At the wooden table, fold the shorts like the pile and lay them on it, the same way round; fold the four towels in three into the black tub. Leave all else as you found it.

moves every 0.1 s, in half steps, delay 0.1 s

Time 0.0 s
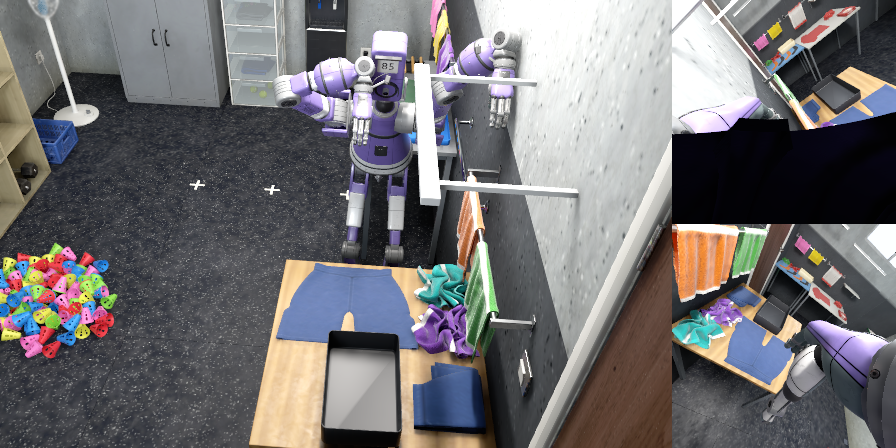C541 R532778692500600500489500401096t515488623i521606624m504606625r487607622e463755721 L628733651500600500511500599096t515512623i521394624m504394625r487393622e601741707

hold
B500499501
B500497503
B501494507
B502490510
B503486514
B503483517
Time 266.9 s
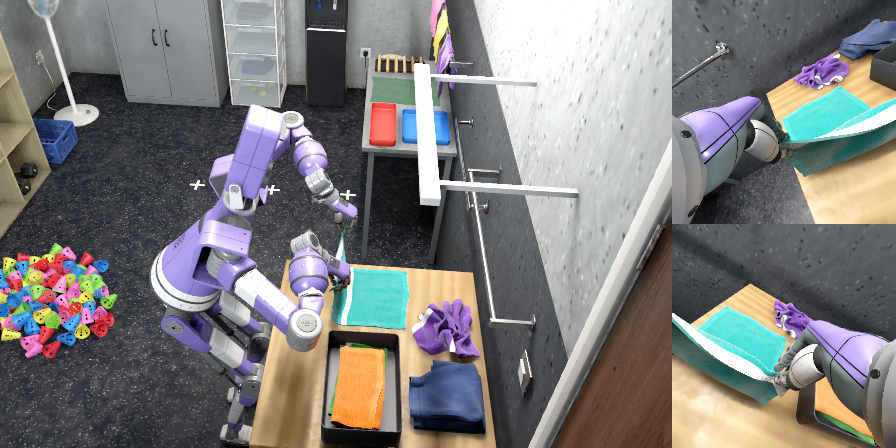C541 R509859587496599512599505490000t515537625i522552626m504550625r488547622e486823509 L515854644494599489401495511000t515459624i522449626m504453625r488453621e466793722

R470544504501498518500 L469544502504504519500
R471544503501498518500 L470542504504504519500
R474538503500498516500 L474538503503502517500e510500494
R479530503501498513500 L480530502503500512500e509500495
R485524502502498511500 L485522502502500508500
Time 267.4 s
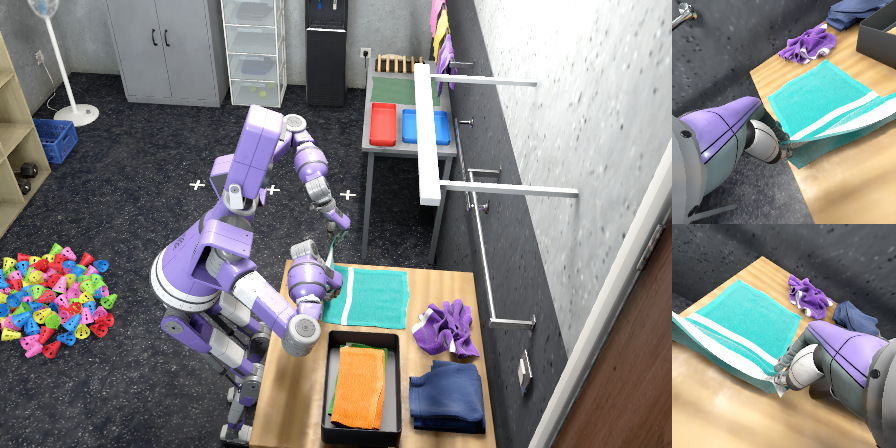C541 R501870588481597513598520491000t515537625i522552626m504550625r488547622e484828509 L507865645478597492403479513000t515459624i522449626m504453625r488453621e468795721

R491514501 L491514501501502506500
hold
L500500500500500500500
hold
hold
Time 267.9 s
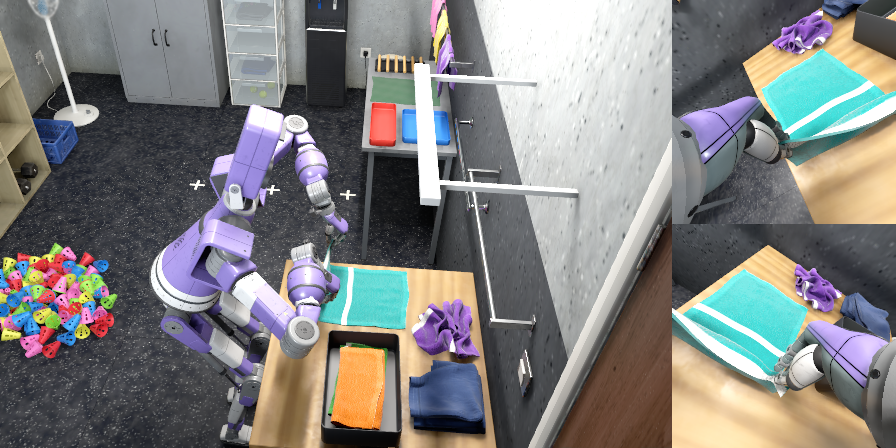C541 R499872588477597513597524492000t515537625i522552626m504550625r488547622e483829508 L505868645475596493404476513000t515459624i522449626m504453625r488453621e469796721

hold
R502500499498500501500
L502500499
R508504498 L511504498
R515508498501500502500 L519510496501500502500
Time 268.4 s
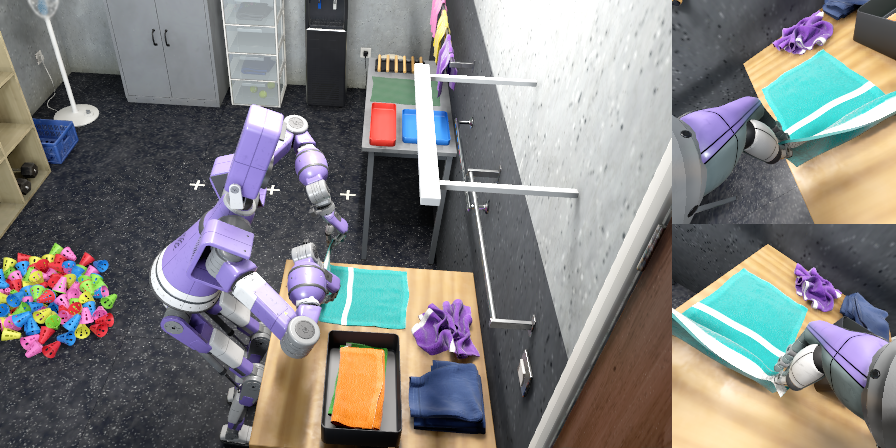C541 R500872588477597512597524492000t515537625i522552626m504550625r488547622e484829508 L506868645475597493404476513000t515459624i522449626m504453625r488453621e469796721

R522514499500500504500 L526516497500500504500
R527518498 L530520496500500504500
R530522496498498504500 L536524498502500503500
R530522496499498505500 L536524495502502503500
R530522496500500504500 L535526496502502503500
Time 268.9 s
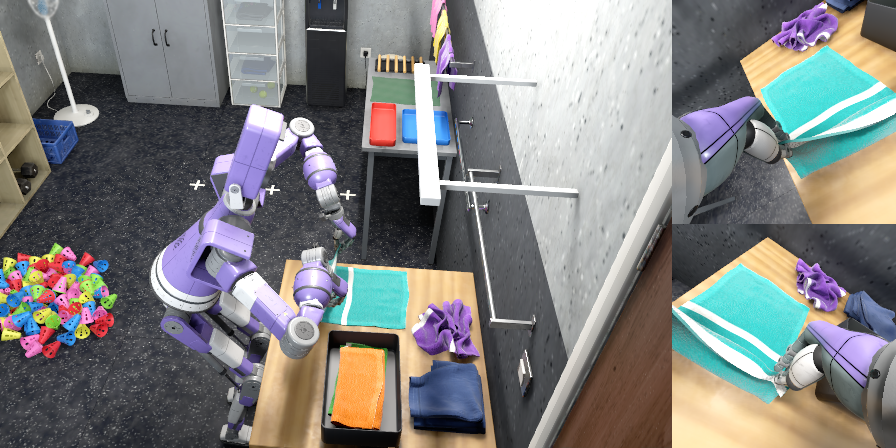C541 R507877587473596511596528493000t515537625i522552626m504550625r488547622e483830509 L514873644471596494405472513000t515459624i522449626m504453625r488453621e476797716

R529524497499500503500 L533528497502500503500
R527526498 L531532498e528502477
R527526498498500501500e503500505 L530532496503500501500e528504477
R526526497 L532532495503500501500
R527526498498500501500 L530534496
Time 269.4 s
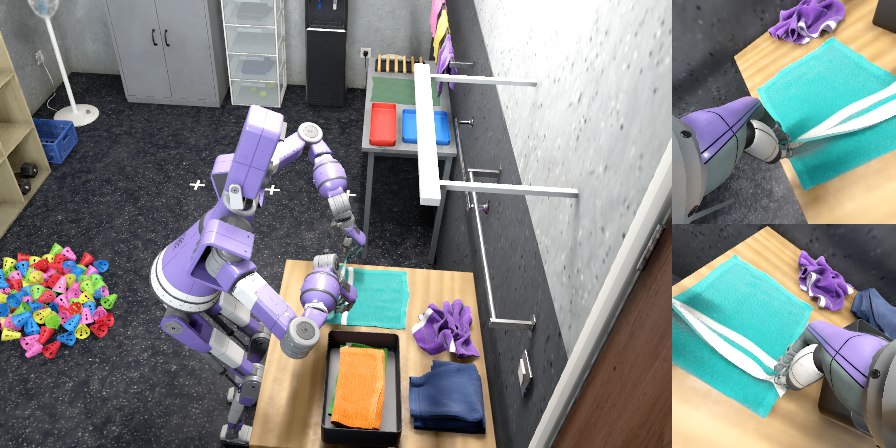C541 R514884586471595511595530492000t515537625i522552626m504550625r488547622e484831510 L523881643469595496406470513000t515459624i522449626m504453625r488453621e483798711

R522530499 L527538498503500501500
R522526499498500501500 L527536498
R520524498496500500500 L524532498504500500500
R518524499496500500500 L521528497
R513520499 L517524497503500498500
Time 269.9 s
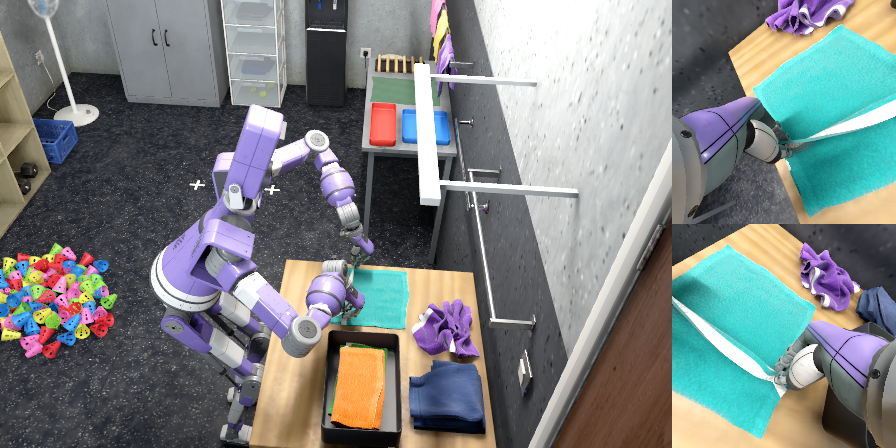C541 R520891586470595508595531491000t515537625i522552626m504550625r488547622e485833513 L529891642468595499406468512000t515459624i522449626m504453625r488453621e489803705

R509512499497500499500 L511516498503500498500
L503508498
hold
R500500500
hold
Rt505537481i496478489m501491495r500501500 Lt505465481i496524488m501509494
R502500499t503523490i498489495m501499498r499507500 L503500501499500498500t503479490i498512494m500500497r499493501
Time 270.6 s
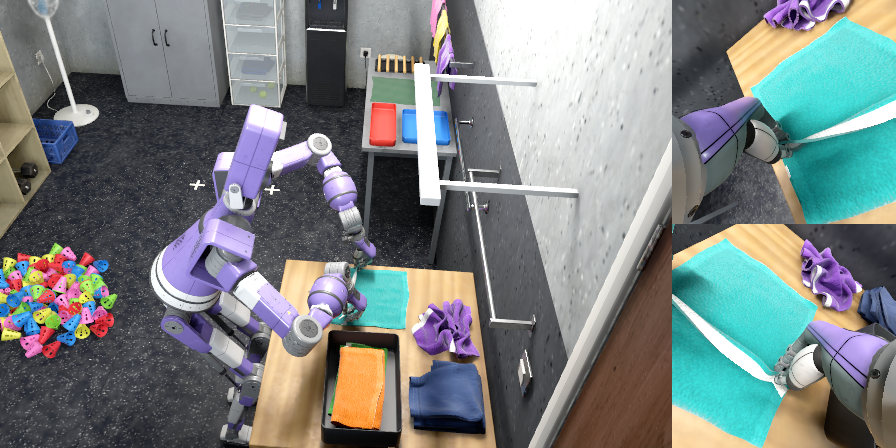C541 R521893586470595507595530491000t515537625i522552626m504550625r488547622e485834513 L531893642469595500406469511000t515459624i522449626m504452625r488453621e490804704

R503500498499500498500t501501498i499507500m500512500r500513501 L504500500501500497500t501503498i499492500m500486500r499482502
R504500500498500497500t500488500i499515501m500518501r499523502 L504500500501500497500t500517500i499488499m500481500r500480500
R503500501498500497500t501485500i499518500m500515500r500516500 L503500498500500496500t501520501i498483499
R503500501500500496500i499514499m500509500 L503500501500500496500t500517501i499486499m500488500r501492499
R504498500500500496500t500495500i499505499r501502498 L503498501501500495500t500506500i500493500m500495500
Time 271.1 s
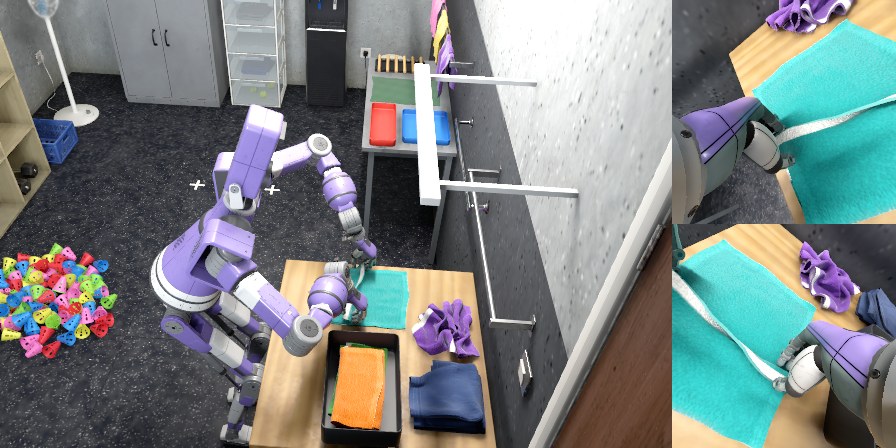C541 R522893586473596506596528491029t515525624i521569626m504569625r487569622e485834514 L532893642472596500405472511029t515476624i521431625m504432625r488432622e490804704

R504500500498500497500i500500499m500501500 L503498498t500501500i500499500e504496495
R504500500498500497500i500499500 L503500498501500497500t500499500e504494495
R504500500498500497500t500501500 L504500500501500497500
R504500500500500496500 L504500500500500496500t500499500
R511500498499500494500 L511500498500500493500
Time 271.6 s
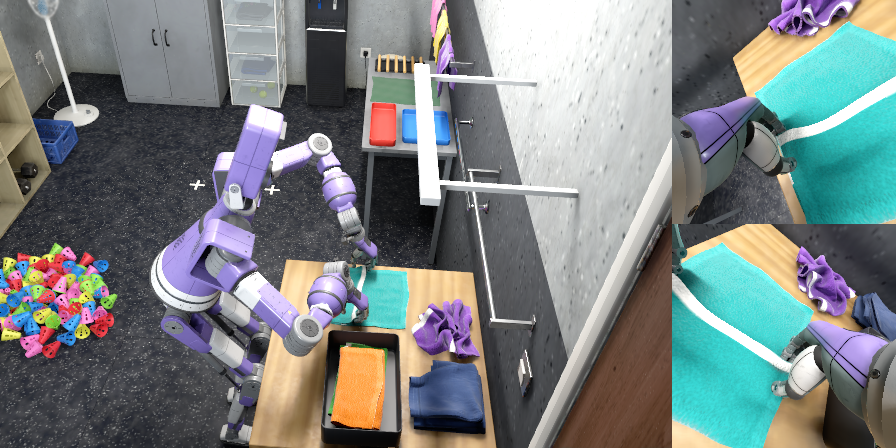C541 R523893586476597504597524490030t515524624i521570625m504570625r488570621e485834514 L533893642475597501404476511031t515476624i521430625m504430625r488430622e490804703

R520500498497500490500 L517500497501500490500
R531498498496500486500 L526498497499500487500
R539498496497500483500e507494505 L533498497500500484500
R544496495497500483500 L536498498499500482500
R546494496497500483500 L539496496500500484500
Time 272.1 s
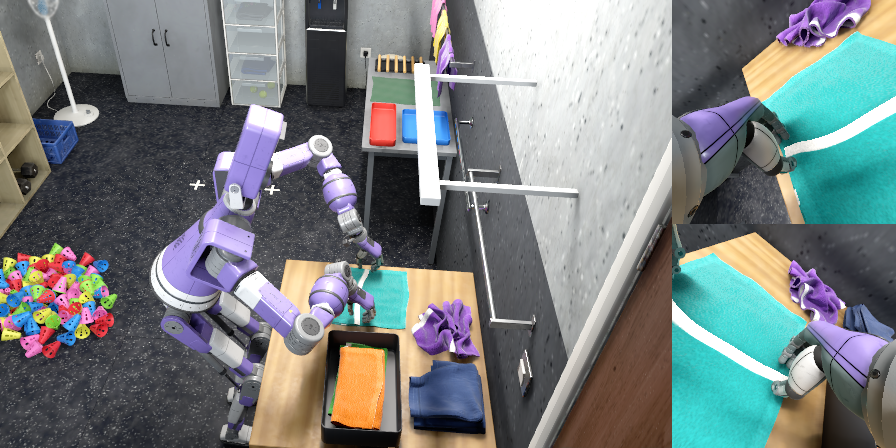C541 R532892585488599502599512490030t515524624i521570625m504570625r488570621e487833515 L541893641488599501401488511031t515476624i521430625m504430625r488430622e491806703

R546490496497502488500 L538490494499500487500
R545486497499500491500 L538486494500500488500
R546484496499500491500 L536484495499498491500e511492487
R546486496499500491500 L538484494499500494500
R547490498500500493500 L540488493499500494500
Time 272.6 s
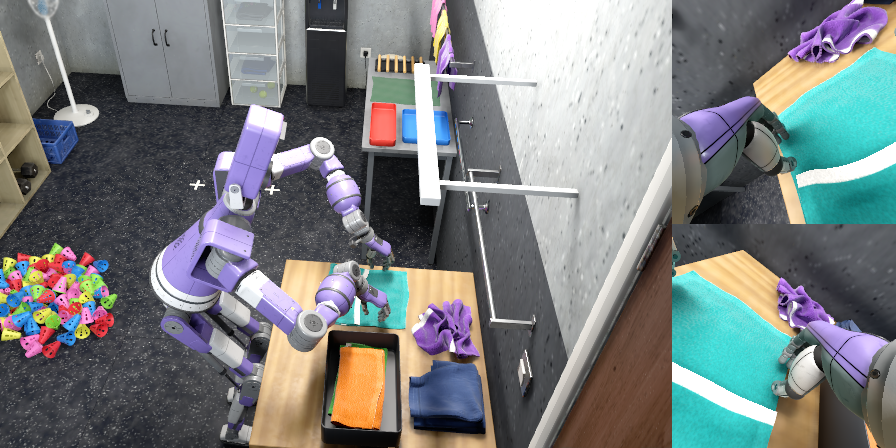C541 R545889583498600500599502489030t515524624i521570625m504570625r488570621e489832517 L551889639497600500401497511031t515476624i521430625m504430625r488430622e493805700

R549494497499500494500e513490514 L543494494499500494500
R549498497e514488515 L544498493
R549498497e515492517 L545500494
R546500496e512496516 L545500494
R540500497e512496516 L541500495
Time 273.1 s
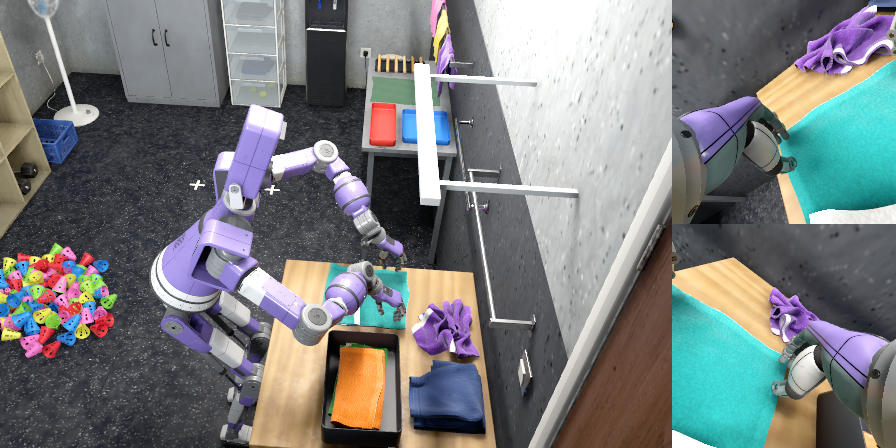C541 R558889583500600500599500489030t515524624i521570625m504570625r488570621e492830522 L563889638499600500401500511031t515476624i521430625m504430625r488430622e497806694

R533498497 L534498494
R522500499 L521500497
R511500498 L511500498
hold
L500500500
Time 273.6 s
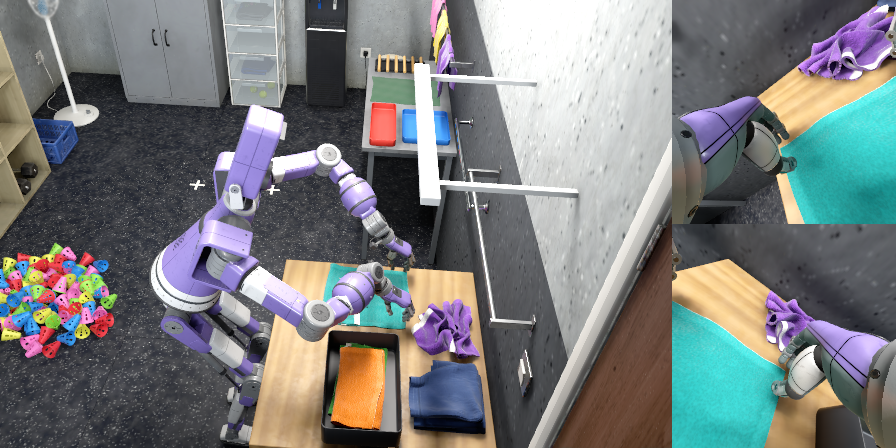C541 R563888582500600500599500489030t515524624i521570625m504570625r488570621e494830524 L568888637500600499401500511031t515476624i521430625m504430625r488430622e499806691

hold
R500502500 L500500500
R503506501 L501506502
R504512502 L502512503502500499500
R504516502 L505518504
R504520502501500497500 L505522504
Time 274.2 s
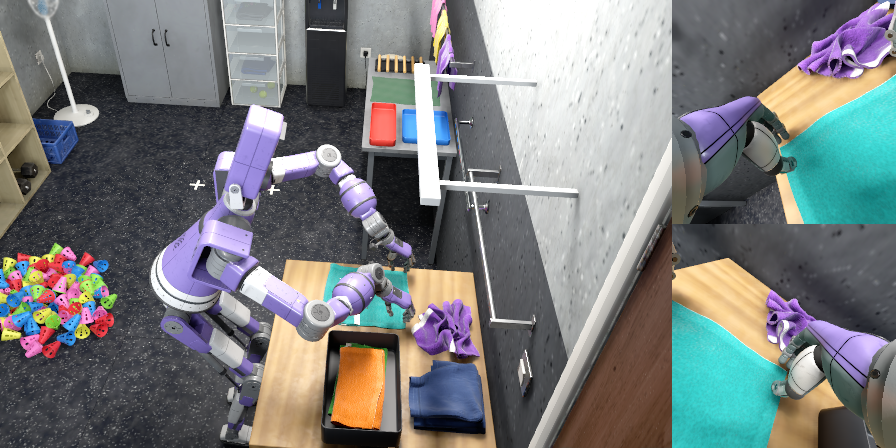C541 R563891582500600500599500489030t515524624i521570625m504570625r488570621e494831525 L569891637500600500401500511031t515476624i521430625m504430625r488430622e499808690

R504524500 L504524502499500498500
R503526501 L503524501
R500524500 L503524501
R500522500499500498500 L501522502e502508492
R500518500 L500518500
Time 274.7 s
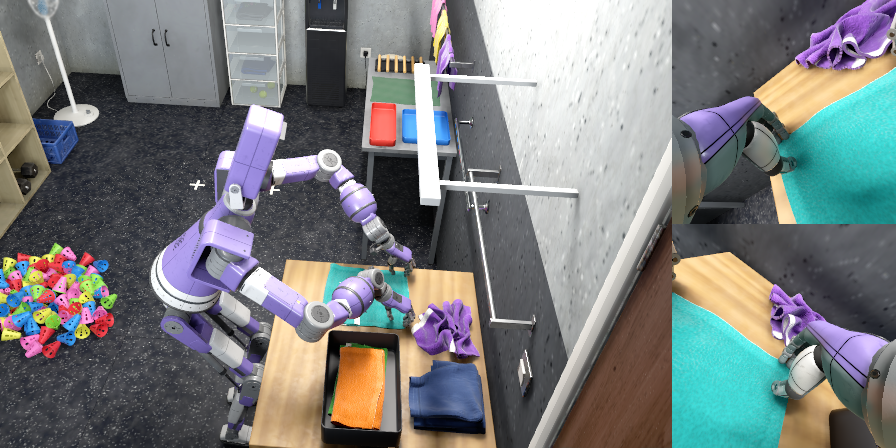C541 R564897583502600500599498489030t515524624i521570625m504570625r488570621e493834526 L570897638501600500401501511031t515476624i521430625m504430625r488430622e499812689

R500512500 L500512500
Lt500498500i500501500r500503500
Lt501492499i500504500m500501500r500505500
Lt501487497i500507498m500503499
Rm500499500 Lt501487497i500507498m500504499
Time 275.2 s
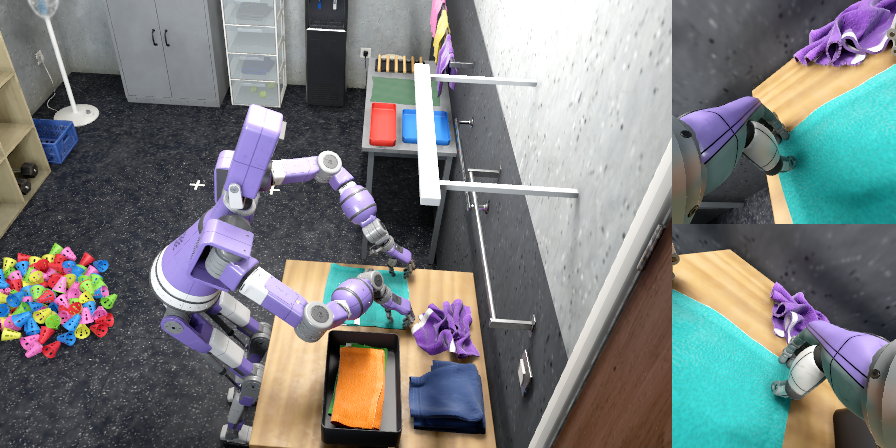C541 R564898583502600500599498489030t515524624i521570625m504570625r488570621e493834527 L570898638501600500401501511023t516470623i521434625m504431624r488434622e500812688

Lt500494499i500503499m500503500r500503500
Rt500501500i500498500m500498500r500499500 L500502500
Rt500504500i500495500m500495500r500496500 Lt501490497i500507499m500504500r500503500
R497504499i500495500 L497502499t502477490i500514496m500508498
R496504500t500505500i500494500m500495500r500496500 L496502500t503475488i500516495m501509497r500502500
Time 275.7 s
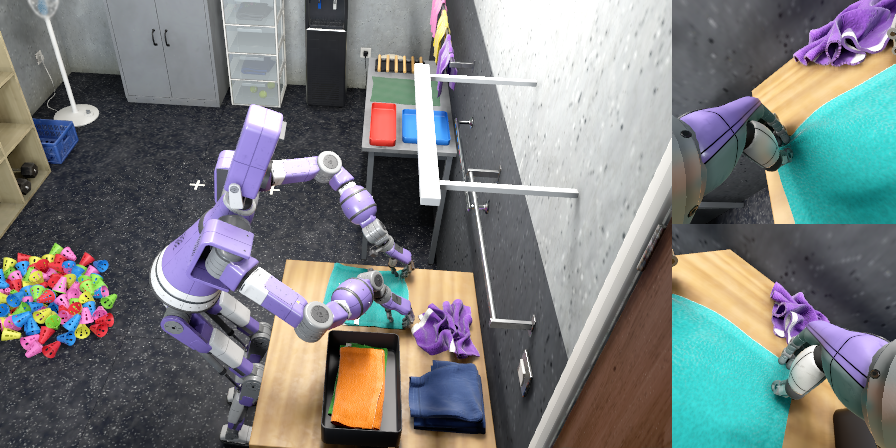C541 R564898583502600500599498489024t515526624i521566626m504565625r488567621e493834527 L569898638501600500401501511003t517457620i521441623m504438624r488438622e499812688

R496504500t500504500i500494500m500495500r500496500 L496502500i499514495m501508498r500503500
R496504500t500504500i500494500m500495500r500496500 L497502502t502480490i499515495r500503500
R496504500t500504500i500494500m500495500r500496500 L497502502t502479490i499516495m500505499r500503500
R495504499t500505500i500494500m500495500r500496500 L497502502t503478489i499517494m500506498r500503500
R495506499t500505500i500493500m500495500r500496500 L496502500t503477488i499518493m500507498r500503500
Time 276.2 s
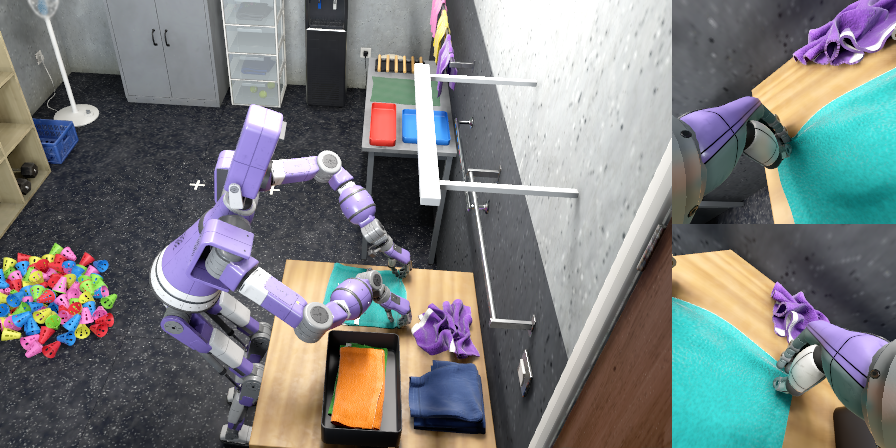C541 R563898583502600500599498490011t515531625i521558626m504558625r488561621e492835526 L568898638501600500401501511000t517456621i521441624m505443623r488442622e499812689

R496506500t500505500i500493499m500495500r500495500 Li499519493m500507498r500503500
R496506500t500506500i500493499m500495500r500495500 L496504500t503476488
R495506499t500506500i500493499m500495500r500495500 L496504500500500500500i498519492m500507497r500502500
Rt501507500m500495500r500495500 L496504500t503475487i497519492m500508497r500502500
Rt500508499i500496499m500494500r500495500 Li497520492
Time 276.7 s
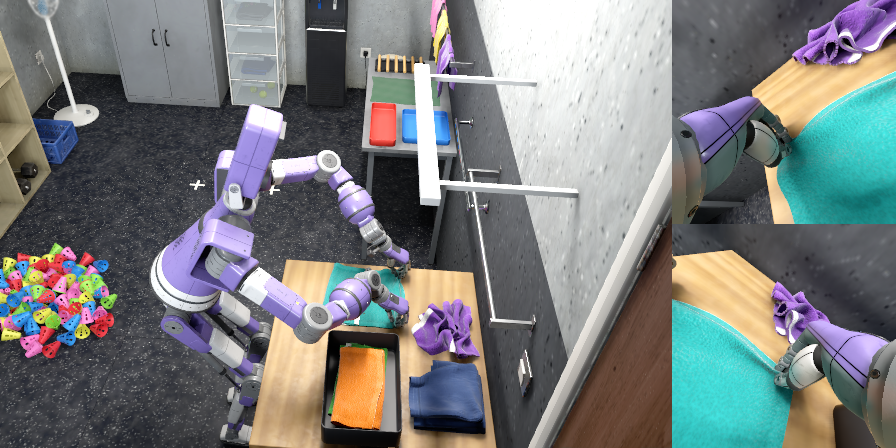C541 R562898583503600500599497490001t515535626i521551626m504552626r488553622e492835526 L567898638502600499401502511000t516455621i521441625m504444624r488445622e499813690

Rt501509497i500494498m500498499r500494500 L499504503
Rt502524491i498486494m501494496 Lt505475487m501508497r500501500
R497508499t504536483i497478490m501490494 Lt505474486i503521491
Rt505541479i497475488m501488494 Lm501508497r500501500
Ri498474487 Li504521491
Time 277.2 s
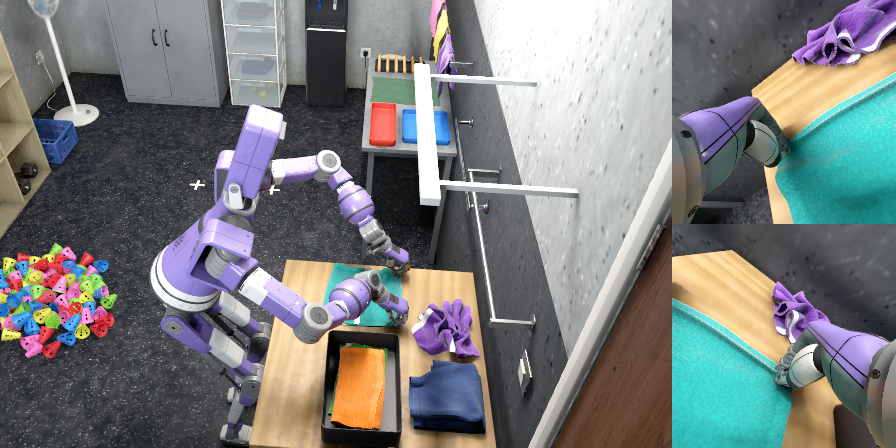C541 R562898583502600500599498489000t515537625i521551626m503549625r488547622e492835526 L567898638502600499401502511000t514456621i516442625m504445624r488447622e499813690

hold
R499506498t505540479
hold
R497496499 L498496501i502522491
R495484499 L495482503m501509496
R490468499501500502500 L489466502t503473486r500501500
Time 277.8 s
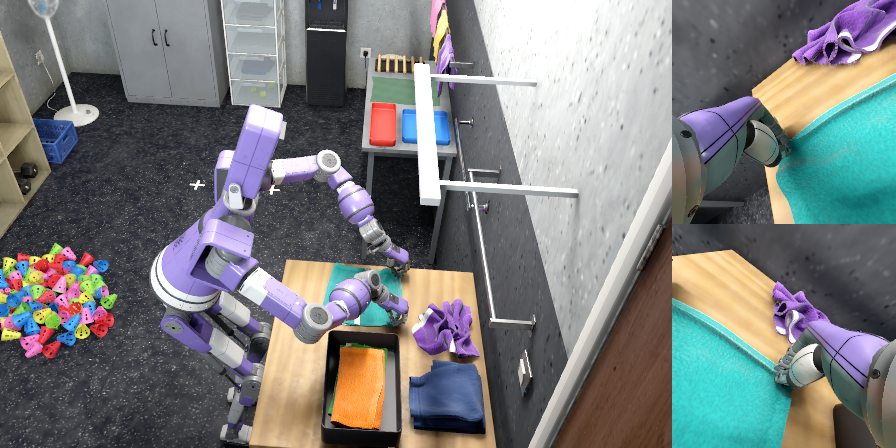C541 R561897583502600500599498489000t515538625i521551626m502548625r488547621e492834525 L567897638501600500401501511000t517455621i522442625m504445624r488447622e498812691

R484456500e504476484 L485456502501500502500
R479450503499500503500 L479452503e494464517
R473450502 L473450502t502473485m500509496r500501500
R465452504500500500500 L465452504500500500500
R456456505501500497500 L458454504499500498500
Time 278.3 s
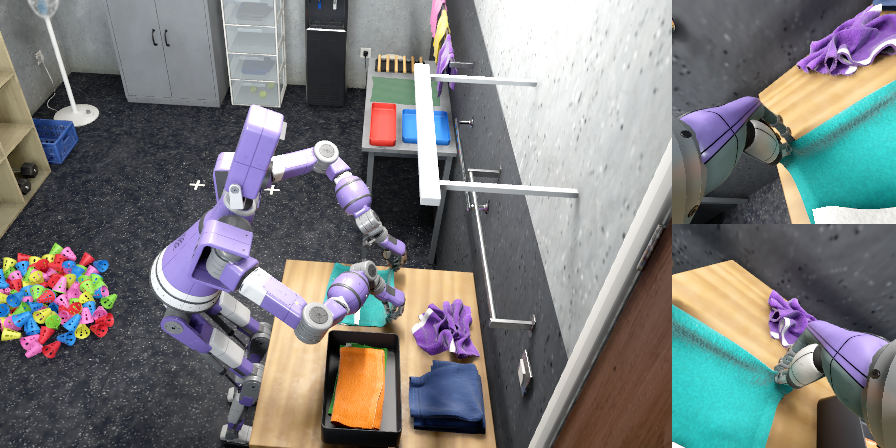C541 R556885583501600500599499489000t515538625i522551626m502548625r488547621e492829520 L561885639501600500401501511000t518455622i526443625m504446624r488449622e495804697

R450462506500500496500 L452462505500500496500r500501500
R447470505500500496500 L447472505500500496500
R443480506498500497500e492494486 L443480506e474490531
R441486507498500497500e493496488 L441486507498500497500e473492530
R440490508e493500488 L440490508500500496500
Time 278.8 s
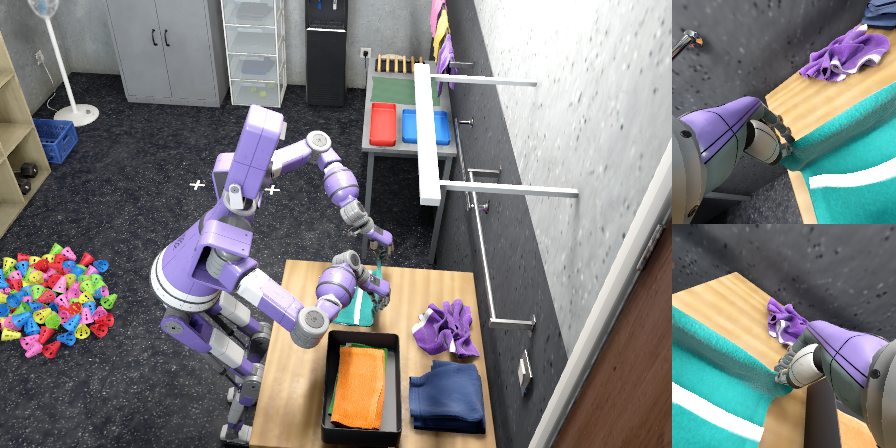C541 R542877585505600499599495489000t515538625i522551626m502548625r488547621e490828516 L548877640505600499401505511000t518455622i526443625m504446624r488450622e488801706

R441496507501500497500 L440496508500500496500
R440506505500500496500 L441504507
R440516505498500497500 L440516505501500497500
R444524507498500497500 L445526504500500496500
R447532508500500496500 L447532505
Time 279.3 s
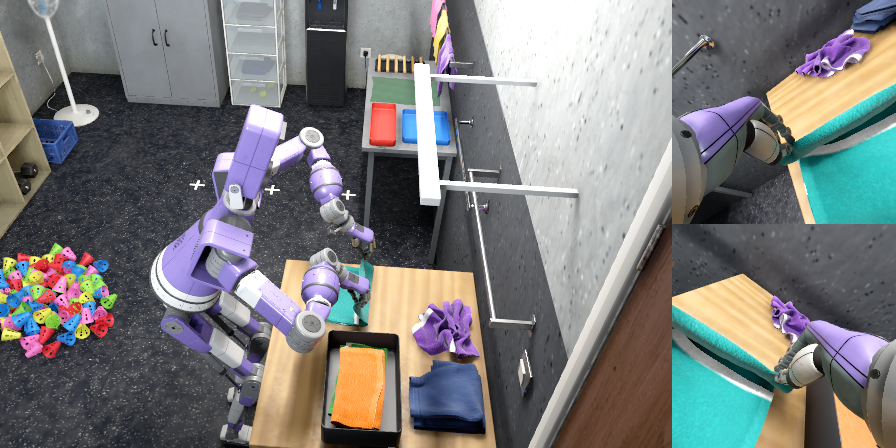C541 R527878586509600499599491489000t515538625i522551626m502548625r488547621e487832514 L532878642509600499401509511000t518455622i526443625m504446624r488450622e481805713

R450538506e488526503 L450538506498500497500e485524511
R454538504499500498500e489524504 L455538506500500496500
R460540503498500497500e489526504 L459540505
R464542505500500496500e487528505 L463540503501500497500
R471536503 L471536503
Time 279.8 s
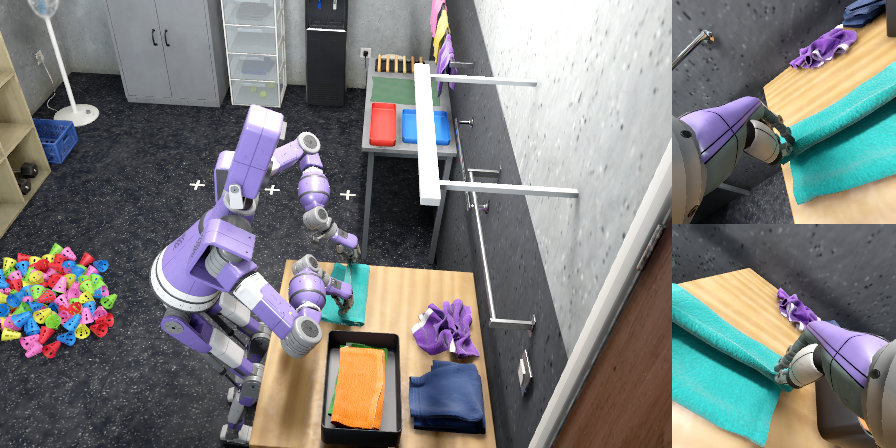C541 R514888588513599498599487490000t515538625i522551626m502548625r488547621e483839516 L520888643512599499401512510000t518455622i526443625m504446624r488450622e478812715

R479528503 L479528500499500498500
R489516502 L489518502
hold
hold
hold
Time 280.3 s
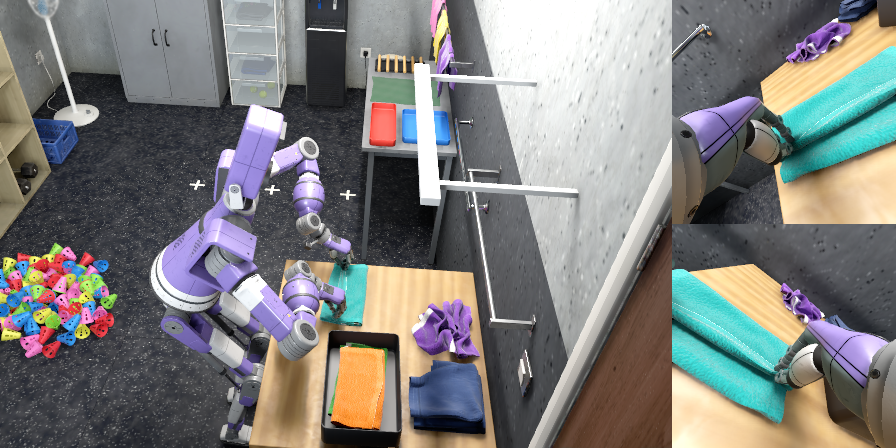C541 R511893588513599499599487489000t515538625i522551626m502548625r488547621e482842516 L516893644513599498401513510000t518455622i526443625m504446624r488450622e477815715

R497502499t505538481i497477489m503492495r500501500 L498500501t501475486i494519491m500507496r499499500
R494502501t503522490i499490495m502501498r500505500 Lt499489494i494510495m500500498r499493500
R491500501t501498498i500510501m500512500r500514501 L497502499501500502500t497510501i494496499m500490500r499485500
R492500502501500502500t500486499i499516500m500515500r500517500 L497502499t496521503i494488500m500486501r500483500
R493502500t499483500i499517499m501519501 L497500499501500502500t499524503i498488500m500485501
R493500500499500503500i499512499m501512501r500509500 Lt499516502i498490501m500492501r501494500
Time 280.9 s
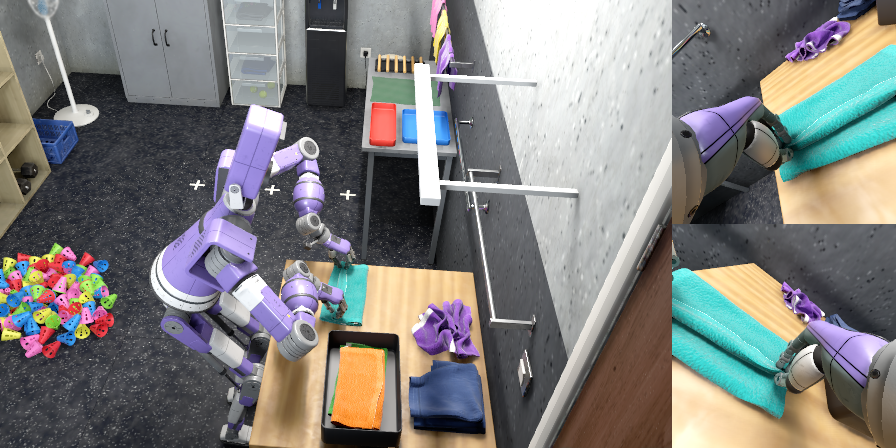C541 R509893589513599499599487489021t515529624i521565626m504564625r488564622e481843516 L515893644512599499401512510023t515471624i522434625m504433625r487433622e477815715

R493500500t500495500i500505499m500506500r500506500 L497500499499500503500t500505501i499497501m500497501
R494500501i499500500 Lr500499500
R494502501501500502500t500501500i500499500m500499500 L498500501t500498500i500501500m500501500
R492500502r500501500 L497500502501500502500
R489498502501500506500 L491500501501500506500
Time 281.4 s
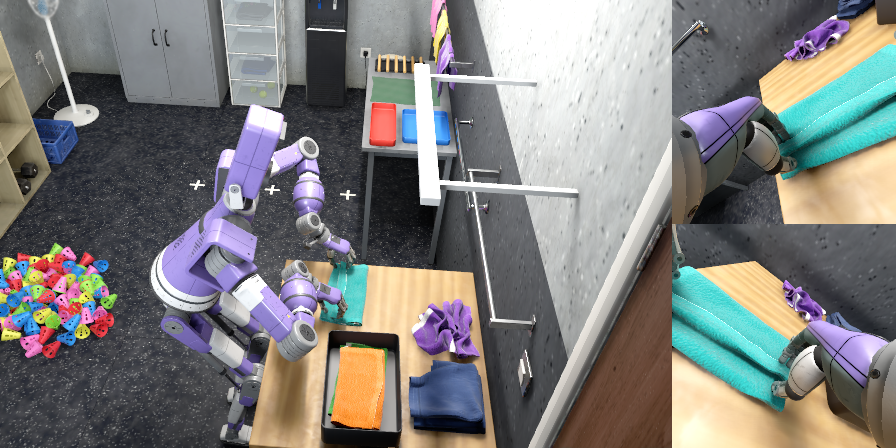C541 R507893589511599499599489489030t515524624i521570625m504569625r488569622e481843516 L515893644511599499401511510030t515476625i521431626m504430625r487430622e477814715

R485498502501500509500 L485498502501500509500
R478496501501500513500 L480496502501500513500
R471494503500500516500e504496500 L474494503503500517500
R467490503502500520500e505494501 L467490503502500520500
R465488504503500521500 L465488504501500522500
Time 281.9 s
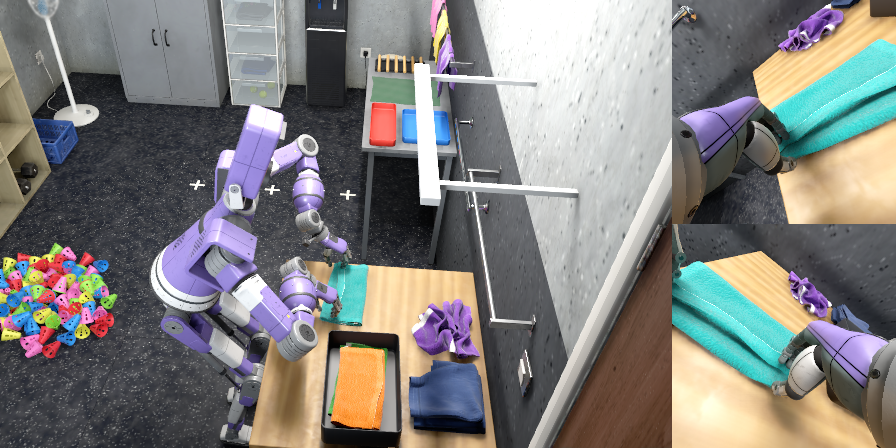C541 R500892589498600500599502489030t515524624i521569625m504569625r488570622e481843516 L508892644498600500401498510030t515476624i521431626m504431625r487430622e476812716

R473484502503500521500 L474484503502500520500
R485480502501500518500 L487480501502500515500
R500476500 L500476500501500509500e504472500
R512474500 L511472498e505474497
R518476499 L517474497e503482498
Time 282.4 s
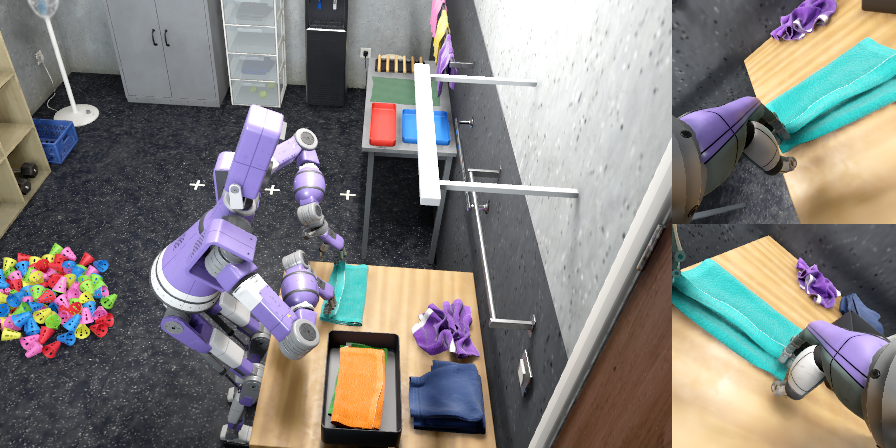C541 R497886590486599502598514489030t515524624i521569625m504569625r488570622e483841516 L505886645486599501401486510030t515476624i521431626m504431625r487430622e476806716

R520478498 L517480497
R512488497 L513488499
R504496500
hold
hold
R512500500t500497500i500503500m500503500r500503500 L512500497t500503500i500497500m500497500r500497500
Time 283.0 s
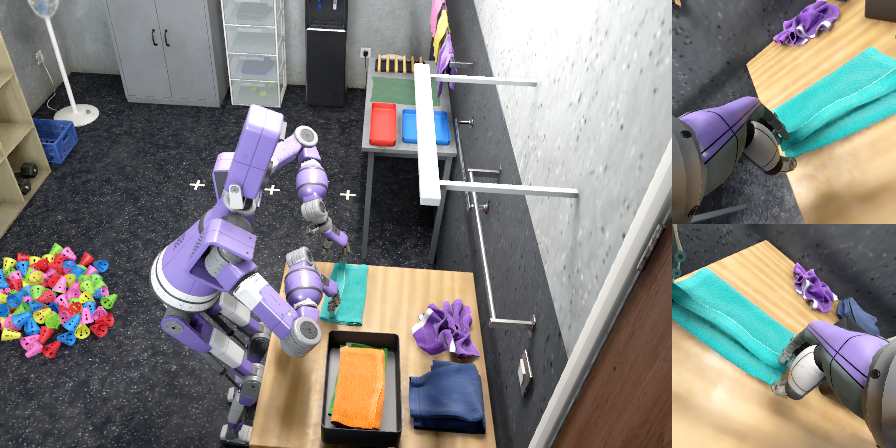C541 R499883589486599501598514489030t515524624i521569625m504569625r488570622e484839516 L508883644486599501401486510030t515476624i521431626m504431625r487430622e477804716

R528500500501500497500t500493500i500507500m500507500r500507500 L525500492501502497500t500507500i500493500m500493500r500493500
R541502499499502494500 L538500489500504496500
R550502499499504494500 L547502489499504494500
R556500500500504493500e511488503 L554502489499504491500
R557502499499504491500e511486503 L556502488499504491500
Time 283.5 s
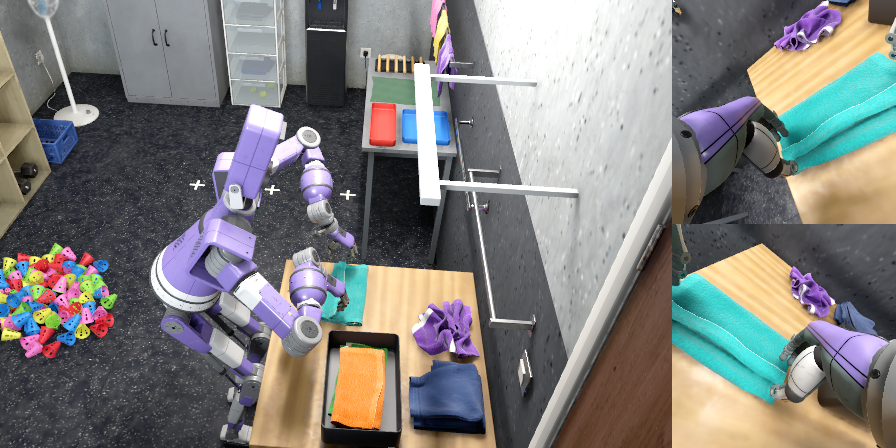C541 R509884589490599501599510487043t515518624i521576625m504576625r488577622e485837516 L517884642490599501401490513043t515482624i521424626m504424625r487423622e481804713

R558504496499502491500 L557504490499502491500
R555508496499502491500 L556508493498502492500e519500482
R550518494498502492500 L550518494498502492500
R545526494498500492500 L545524494499500491500
R536526495500500493500 L535526496
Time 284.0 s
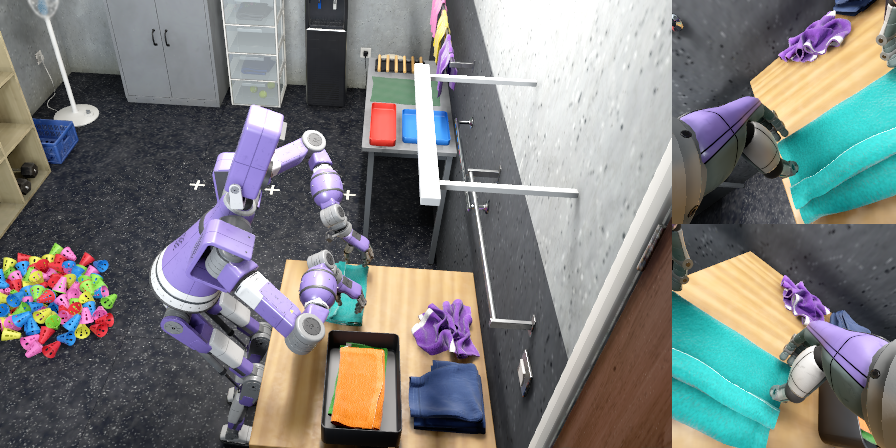C541 R524886588497600500599503485043t515517624i521576625m504576625r488577622e487836517 L531886640497600500401497515044t515482624i521424626m504424625r487423622e486806708

R524522498 L526522497500500496500
R511512498501500497500 L513512499
L504504500499500498500
R500500500
hold
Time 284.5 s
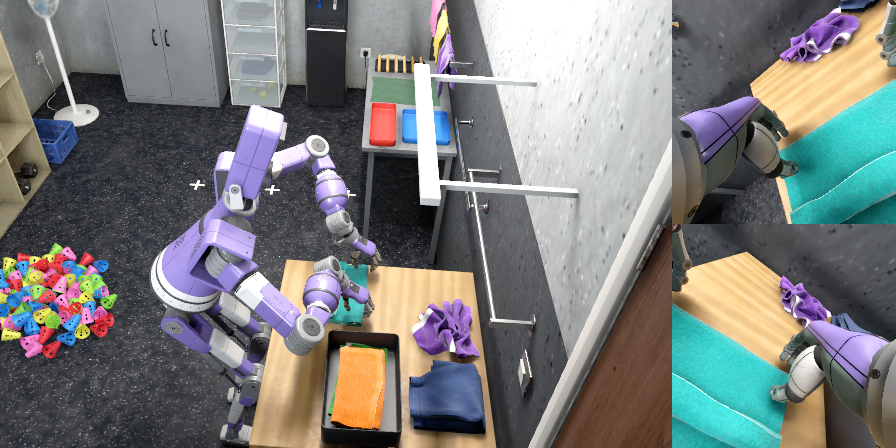C541 R528890588500600500599500486043t515517624i521576625m504576625r488577622e486837517 L536890639500600500401500515044t515482624i521424626m504424625r487423622e487808707

L498502501
R500504500 L501506502
R503510501499500498500 L503510501
R504516500 L503516498499500498500
R504520500499500498500e499502503 L503520498
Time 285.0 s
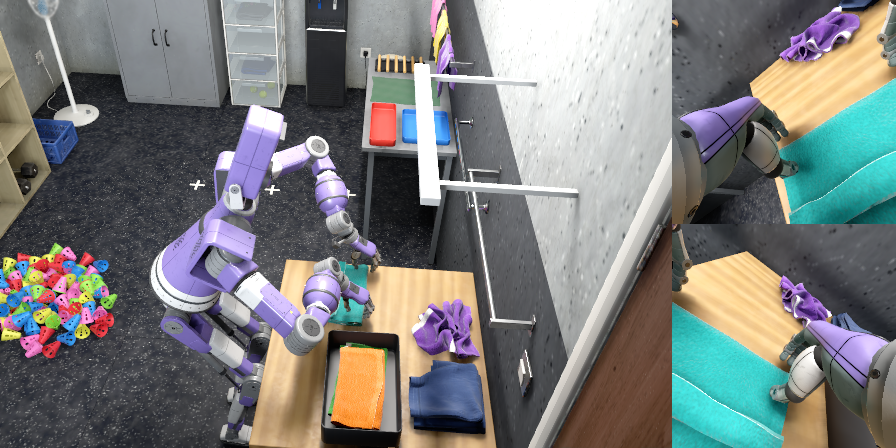C541 R529892588501600500599499486043t515517624i521576625m504576625r488577622e486838518 L536892639500600500401500515044t515482624i521424626m504424625r487423622e487809706

R502522499e499502503 L502522499501500497500
R501522502 L501522502
R500520500 L498520501
R500514500 L500514500
hold
